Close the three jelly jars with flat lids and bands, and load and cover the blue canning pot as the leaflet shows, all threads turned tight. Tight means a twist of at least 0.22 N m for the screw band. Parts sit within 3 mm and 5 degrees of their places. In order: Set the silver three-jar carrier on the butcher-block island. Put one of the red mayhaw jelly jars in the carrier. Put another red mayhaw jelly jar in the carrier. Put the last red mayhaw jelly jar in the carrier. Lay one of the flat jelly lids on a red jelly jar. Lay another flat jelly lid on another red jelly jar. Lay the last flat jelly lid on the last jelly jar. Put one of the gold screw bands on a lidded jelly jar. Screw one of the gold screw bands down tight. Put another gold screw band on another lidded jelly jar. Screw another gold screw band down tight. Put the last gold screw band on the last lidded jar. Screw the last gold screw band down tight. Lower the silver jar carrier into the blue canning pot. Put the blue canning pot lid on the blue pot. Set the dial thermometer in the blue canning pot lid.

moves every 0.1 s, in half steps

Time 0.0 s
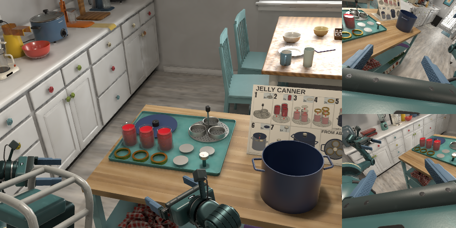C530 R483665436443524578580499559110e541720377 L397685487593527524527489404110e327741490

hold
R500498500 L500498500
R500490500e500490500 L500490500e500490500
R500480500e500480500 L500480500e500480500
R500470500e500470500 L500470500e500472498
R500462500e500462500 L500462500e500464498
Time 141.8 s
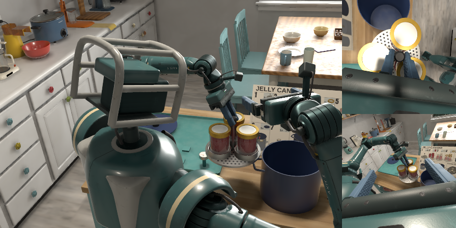C530 R547605445481525595598499520110e574660365 L541671522540589477452499412021e450631561

L591476514501490496500e573488475
L591488514498490498500e574494471
L589492515498492498500e572500469
L583498514500492498500e567506467
L574500510501492496500e560508468
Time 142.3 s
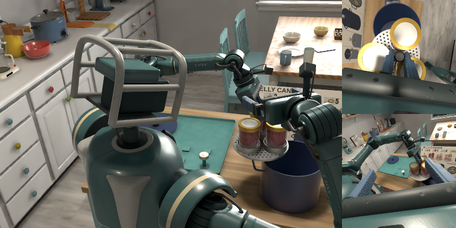C530 R547605445481525595598499520110e574660365 L566670526542589481460499408021e470631553

L558500507501494496500e547506471
L542498505500496498500e536502475
L522494503e519500486
Le503498497
hold
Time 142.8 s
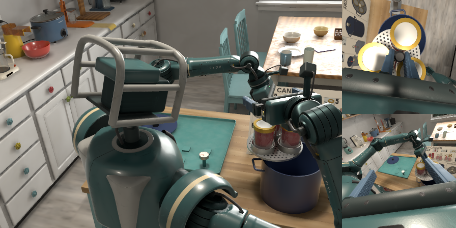C530 R547605445481524595598500520110e574660365 L577672527543589482463499407021e479632547

hold
hold
L496490499498500498500
L506488493
L523484480
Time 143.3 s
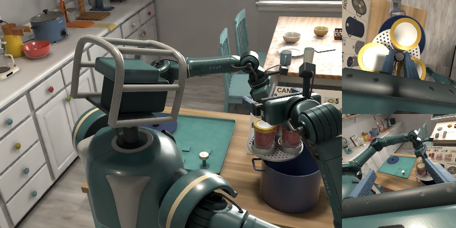C530 R547605445481525595598499520110e574660365 L578672527543588482463499407021e479632547

L541484464500500498500
L551488454
L548502457
L535516471
L520532484
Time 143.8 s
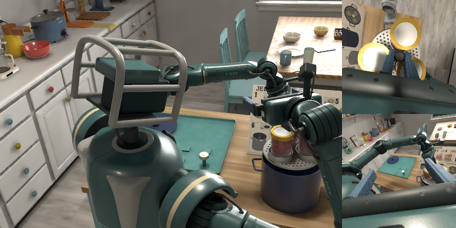C530 R547605445481524595598499520110e574660365 L590675517544588482463499407021e491634536

L505544495500500498500
L498552502
L496554501
L496554499
L496552499
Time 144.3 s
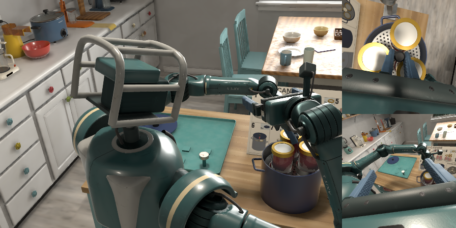C530 R547605445481524595598499520110e574660365 L591692516544588482463500407021e492642537

L496548501
L496538499
L496520499
hold
hold
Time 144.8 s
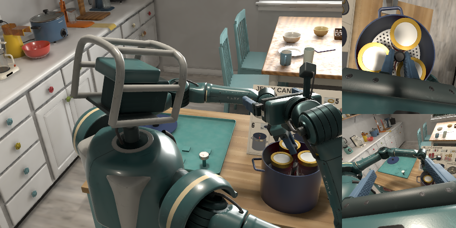C530 R547605445481524595598499520110e574660365 L591702516544588482463499407021e492647538

L496488499
hold
L498496500
L498508500
L496524499
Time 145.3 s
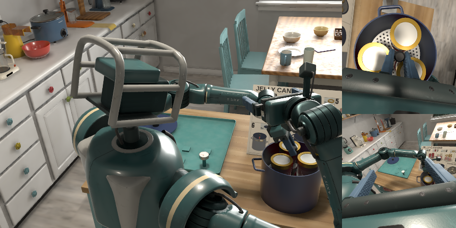C530 R547605445481524595598499520110e574660365 L591704516544588482463500407021e492648538

L494534499
L496544499
L498554500
L498552500e505522495
L496536499
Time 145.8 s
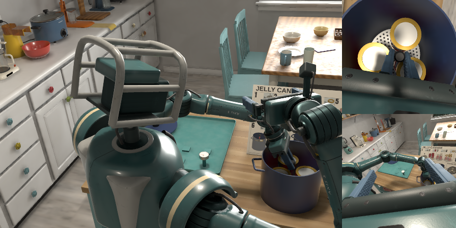C530 R547606445481525595598499520110e574660365 L591720516544588482463499407021e493656537

L498512500
L496504499
hold
hold
L496496499
L496490499
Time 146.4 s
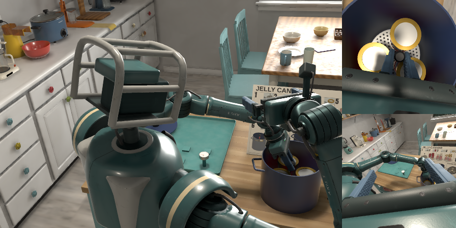C530 R547605445481524595598499520110e574660365 L591720516544588482463499407021e493656536

L496488499
L496488499
L496492499
L498496500
L498500500
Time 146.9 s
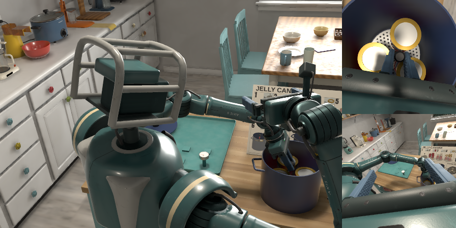C530 R547605444481524595598499520110e574660365 L590720516544588482463499407021e493656537

L498502500
L498504500
hold
hold
L498492500
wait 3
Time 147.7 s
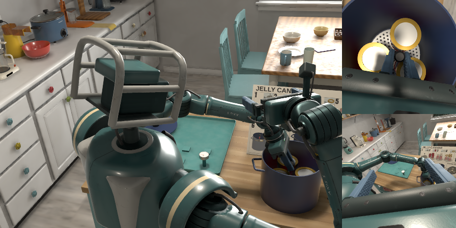C530 R547605445481524595598499520110e574660365 L590720516544588482463499407021e493656537

L496490499
hold
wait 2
L496490499
hold
hold
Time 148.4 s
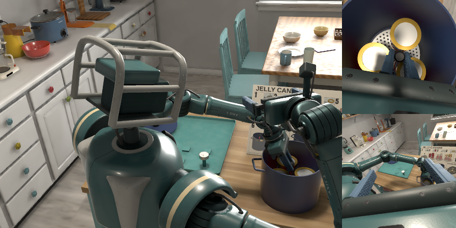C530 R547605445481524595598499520110e574660365 L589720516544588482463499407021e492656537

hold
L500498500500500500517
hold
hold
hold
L500504500
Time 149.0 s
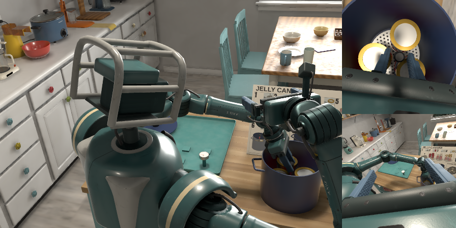C530 R547605444481524595598499520110e574660365 L590719516544588482463499407038e492656537

L500488500
L502466500
L502446502
L495438503500498500500
L477442520500494498500
